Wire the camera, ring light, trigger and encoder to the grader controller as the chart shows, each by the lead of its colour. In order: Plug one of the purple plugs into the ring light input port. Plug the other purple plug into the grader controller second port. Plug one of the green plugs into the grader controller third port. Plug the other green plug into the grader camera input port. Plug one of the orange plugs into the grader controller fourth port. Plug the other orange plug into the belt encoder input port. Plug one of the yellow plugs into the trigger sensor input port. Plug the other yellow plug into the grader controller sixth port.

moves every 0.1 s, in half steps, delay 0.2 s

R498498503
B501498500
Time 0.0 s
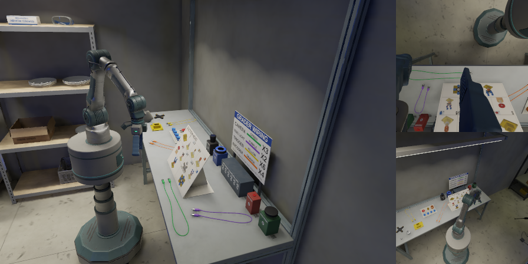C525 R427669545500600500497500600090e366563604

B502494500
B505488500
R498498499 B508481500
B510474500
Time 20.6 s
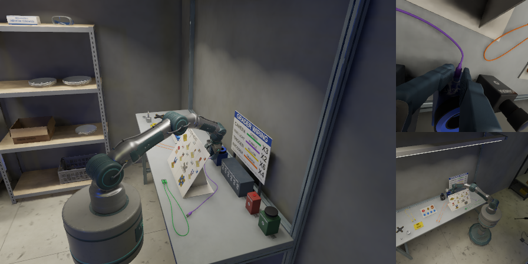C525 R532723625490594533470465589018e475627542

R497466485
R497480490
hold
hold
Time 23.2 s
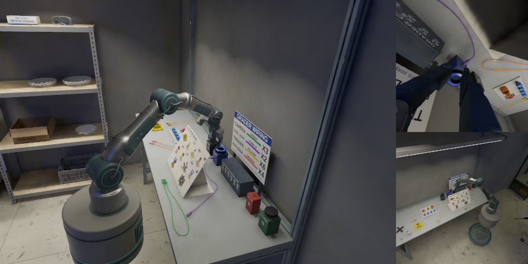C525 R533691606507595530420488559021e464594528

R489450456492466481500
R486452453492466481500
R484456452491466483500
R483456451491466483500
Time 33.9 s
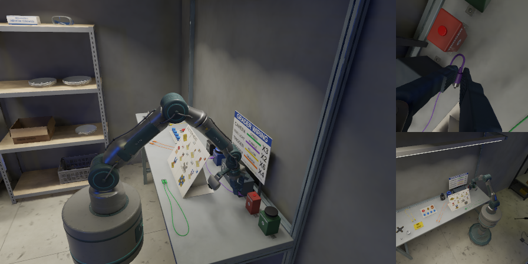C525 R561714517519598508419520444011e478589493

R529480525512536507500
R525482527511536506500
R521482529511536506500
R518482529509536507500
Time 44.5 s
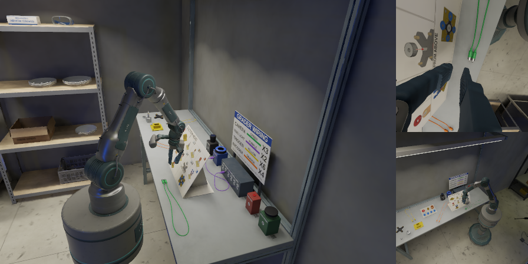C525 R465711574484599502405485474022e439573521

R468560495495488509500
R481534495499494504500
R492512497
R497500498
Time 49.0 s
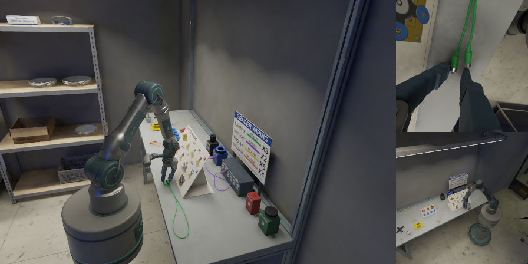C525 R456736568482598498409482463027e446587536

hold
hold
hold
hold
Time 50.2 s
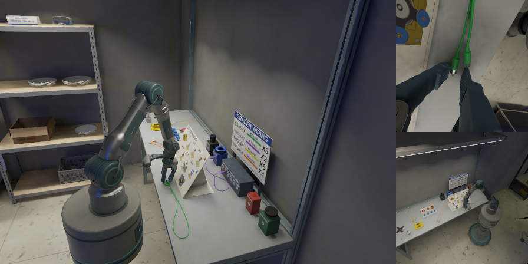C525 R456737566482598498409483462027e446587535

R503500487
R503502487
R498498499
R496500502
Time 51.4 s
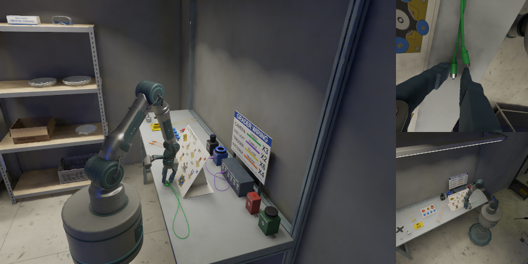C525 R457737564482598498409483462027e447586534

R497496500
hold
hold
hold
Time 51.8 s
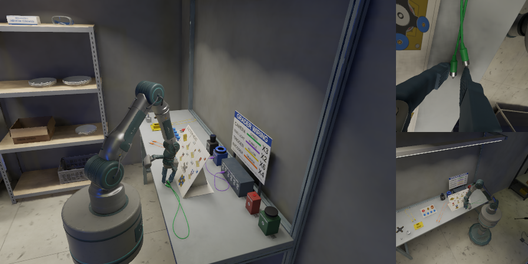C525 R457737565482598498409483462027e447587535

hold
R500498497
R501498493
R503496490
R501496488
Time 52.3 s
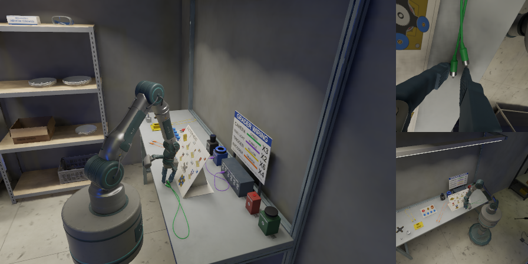C525 R457737565482598498409483462027e447586535

R502498491
R501498493
R500498497
R497498500
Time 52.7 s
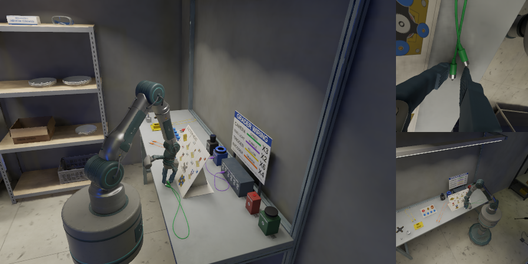C525 R458737563482598498409483462027e447586534

hold
hold
hold
hold
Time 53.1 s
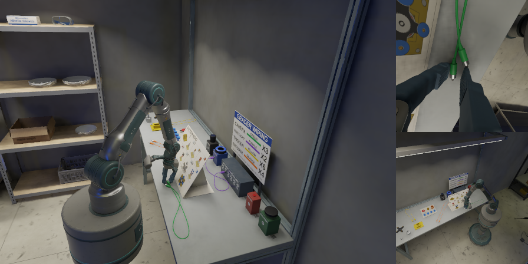C525 R458737564482598498409483462027e447586534

R498496496
R501496493
R501498488
R503498487
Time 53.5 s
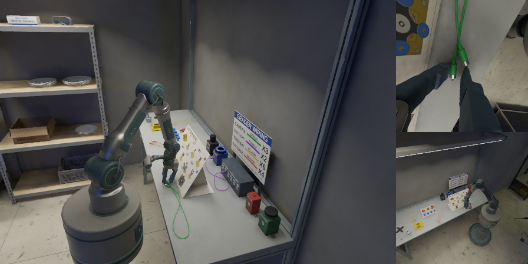C525 R458736563482598498409483462027e447586534

R503498487
R503498487
R503500487
R503500487
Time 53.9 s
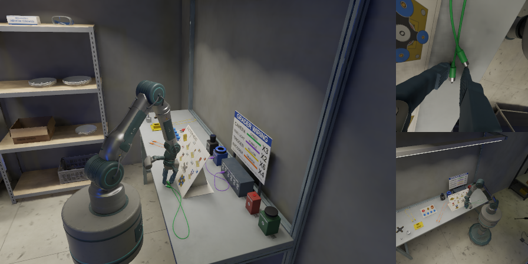C525 R459736561482598498409483462027e448586533

R503498490
R502498491
hold
R498498499
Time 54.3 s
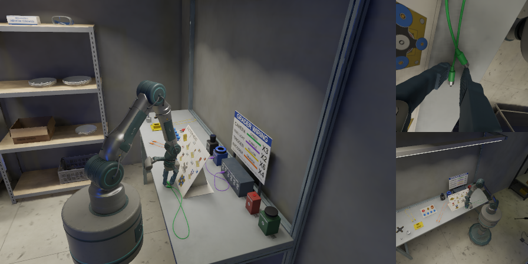C525 R459737559482598498409483462027e449585532

R497498500
hold
hold
R498498499500500500497
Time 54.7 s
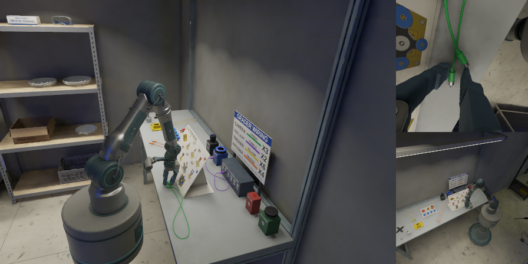C525 R459737559482598498409483462027e449585532

R502500504498492503500
R507500511497484508491
R510502513495478509500
R510502510495480509500
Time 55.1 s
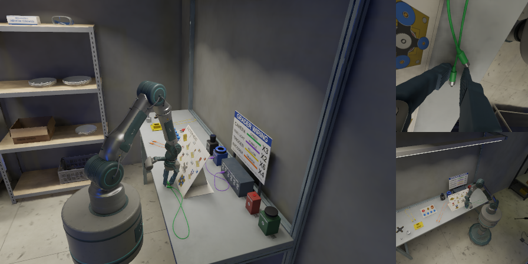C525 R460737560481598497411481459020e449586532

R503504505493488512500
R500506500490494515500
R498506499493498512500
R497506498
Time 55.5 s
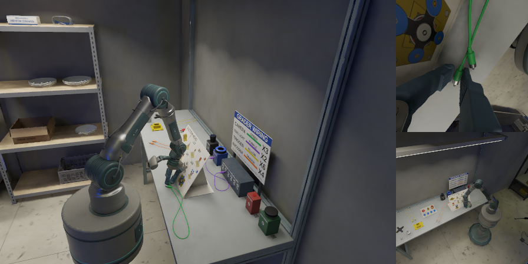C525 R462738562473596490418472450018e452590535

R497506498500502500484
hold
R495506496
hold
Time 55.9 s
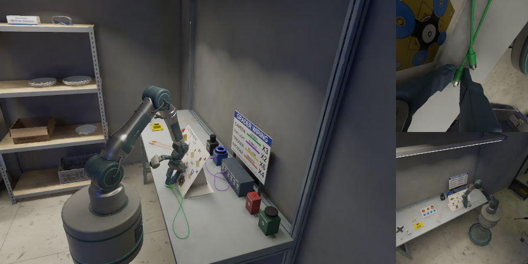C525 R462738562470595488419468451013e454593536

hold
hold
R495484496501502498500
R497464498504508495500
R501444498506516489500
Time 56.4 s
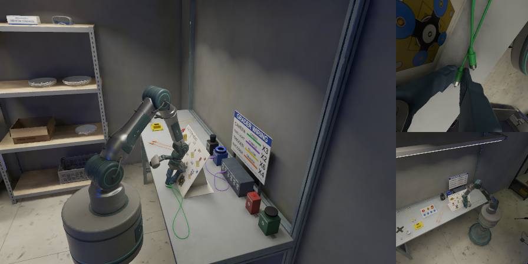C525 R462738562470595487419468451012e454593536

R507436495508524483500
R515430491509528482500
R521430486511532483500
R527430478511534486500
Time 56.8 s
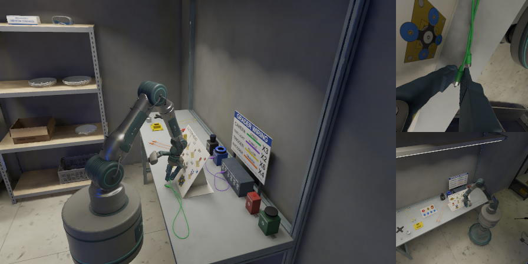C525 R463729562476597494412475459012e449584530

R533432468511534489500
R540436455513534490500
R548442446513534493500
R552450437514536496500
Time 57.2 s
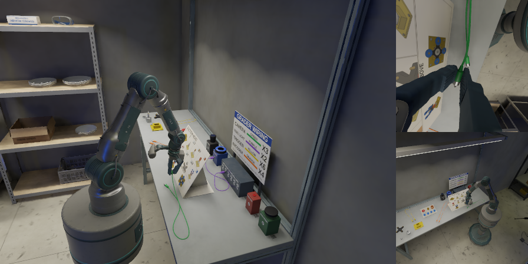C525 R468715558486599506403488479012e443572515

R557458430514536498500
R561466429514536501500
R564472428513534506500
R567482431514534508500
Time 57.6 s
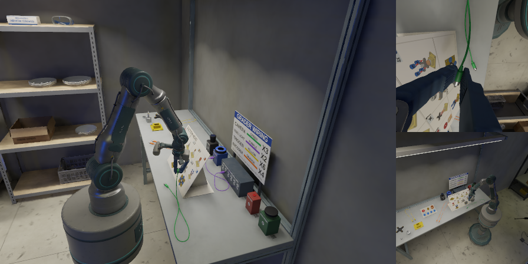C525 R479705546493598519400492504012e440565500

R571490436513534510500
R573496443513532513500
R575502450513530516500
R581506459515530517500
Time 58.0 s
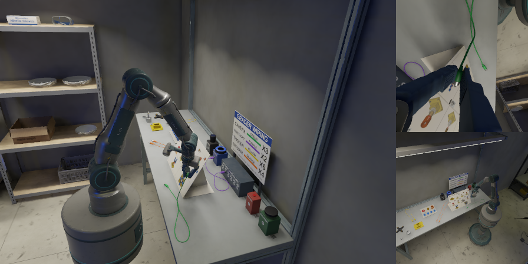C525 R493701532493595532405484527012e445564490

R582510467514530518500
R584514480513528523500
R587516490511528524500
R590520502510528523500
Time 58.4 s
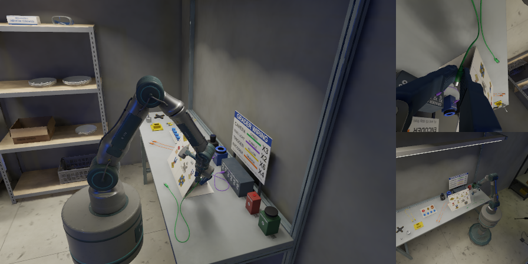C525 R510702523489590543416469544012e458570484

R593524512507528523500
R592528529504528524500
R589530545501528524500
R572532567495526519500
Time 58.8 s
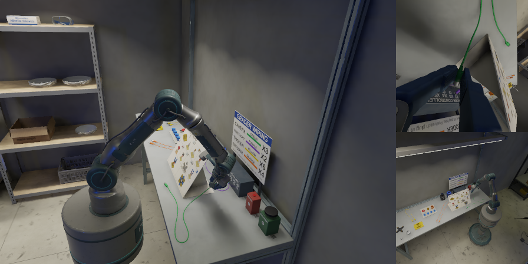C525 R529706523482584552434451557012e476583482

R552534586489524514500
R524530603484522508500
R504526608480522502500
R492520611478520496500
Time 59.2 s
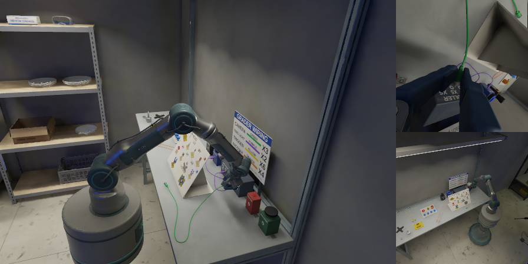C525 R545714535478582553454444569012e488599488

R484520607475518493500
R481520599476514491500
R480524584479512491500
R486530557487508494500
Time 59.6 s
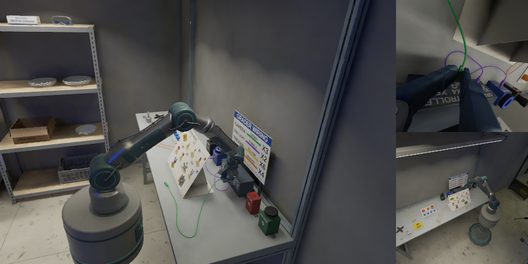C525 R545719557485590541465456583012e486602504

R491534531
R494526511
R496508502501500498500
R496498499
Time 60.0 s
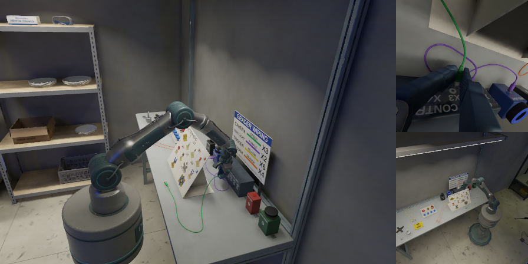C525 R543726570490594531469467589012e483606515

hold
hold
hold
hold
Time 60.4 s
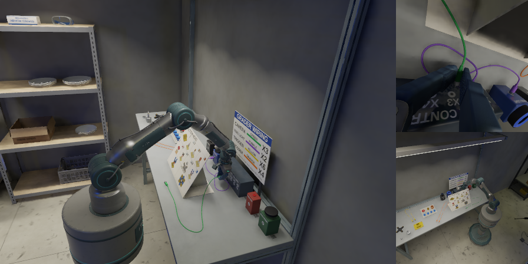C525 R542728571491594532469467589012e483606516

hold
hold
hold
hold
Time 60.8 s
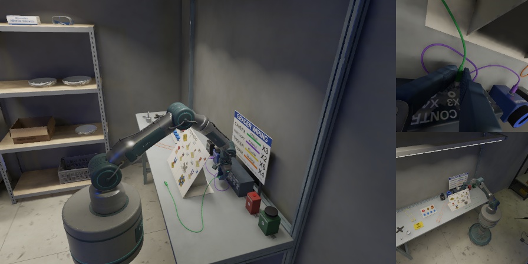C525 R542728571490594532469467589012e483606516

hold
hold
hold
hold
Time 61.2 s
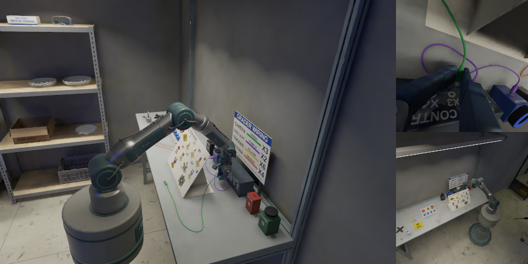C525 R542728571490594532469467589012e483606516

hold
hold
hold
hold
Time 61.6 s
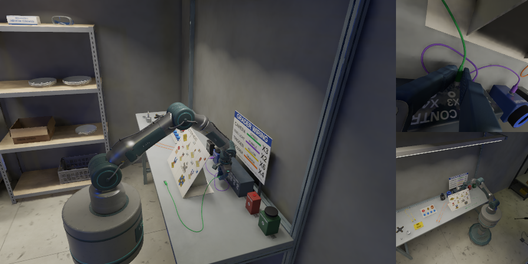C525 R542728571490594532469467589012e483606516

hold
hold
hold
hold
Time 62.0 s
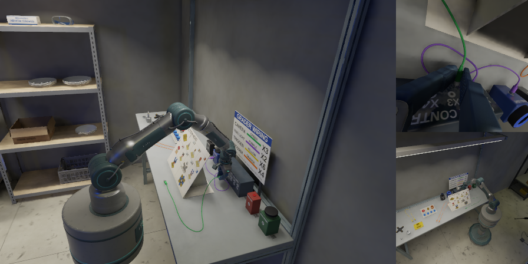C525 R542728571490594532469467589012e483606516

hold
hold
hold
hold
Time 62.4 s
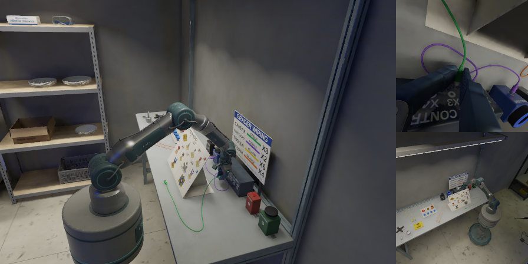C525 R542728571490594532469467589012e483606516

R510496500500502500500
R522496502
R523496503
R516496502
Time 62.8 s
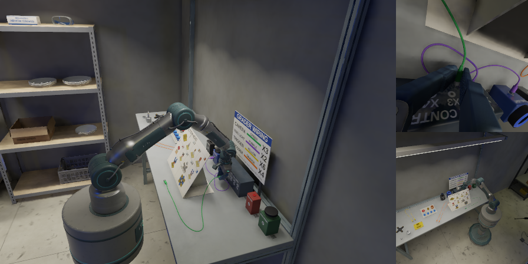C525 R543727571491594532469467589012e484607516

R510496503
R509496502
hold
hold
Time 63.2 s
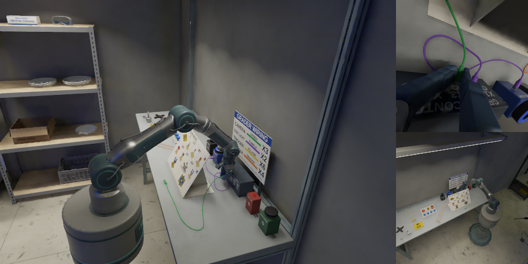C525 R547727572490594532469467589012e485610516

hold
R507498501
R512498501
R513498503
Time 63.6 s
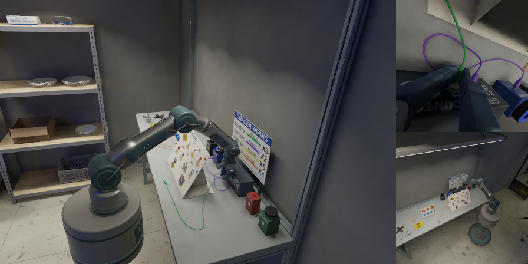C525 R548727572490594532469467589012e486611516

R515498504
R516498502
R513498503
hold
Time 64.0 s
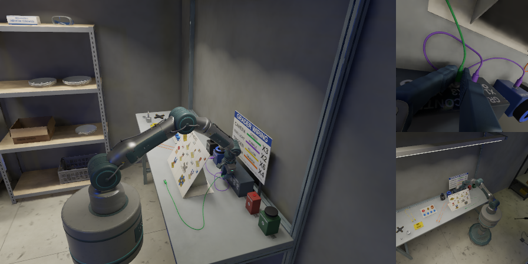C525 R549727573490594531470467589012e487612516

hold
R504498498
R500498497
R497498498
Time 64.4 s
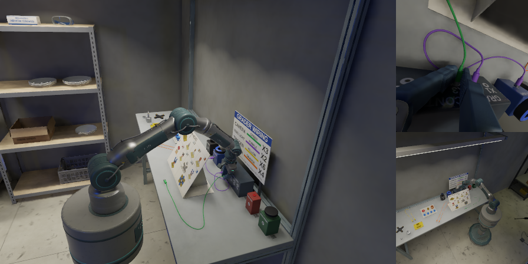C525 R550727573490594531470467589012e487613517

R495498496
hold
hold
hold
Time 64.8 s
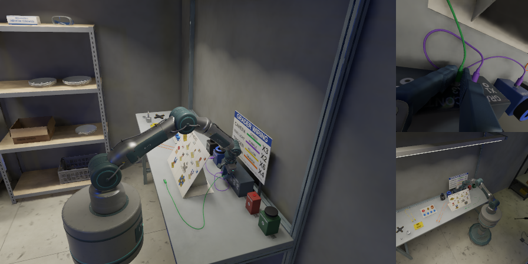C525 R550727573491594532469467589012e486612516

hold
hold
hold
hold
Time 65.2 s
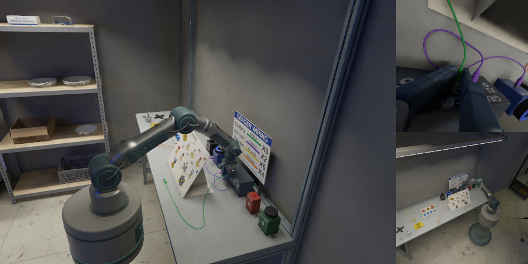C525 R550727573491594532469467589012e486612516

hold
hold
hold
hold
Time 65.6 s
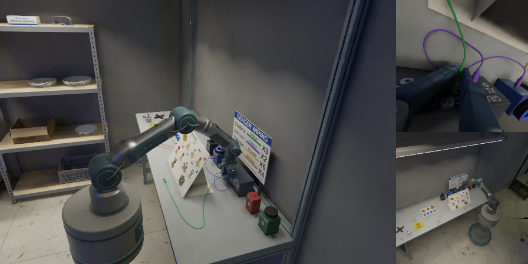C525 R550727573491594532469467589012e486611516

hold
hold
hold
hold
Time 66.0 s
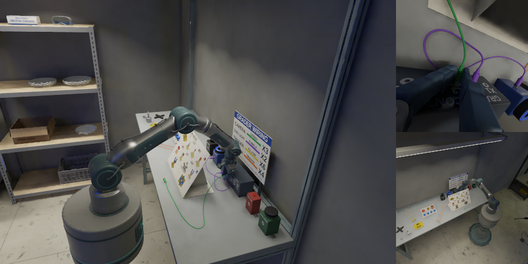C525 R550727573491594532469467589012e486611516

hold
hold
hold
hold
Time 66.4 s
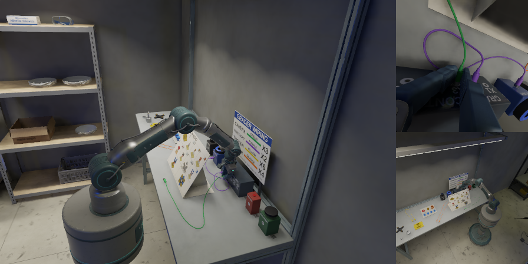C525 R550727573491594532469467589012e486611516

R497496498500500500500
hold
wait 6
R497496498500500500510
R497496498500500500506
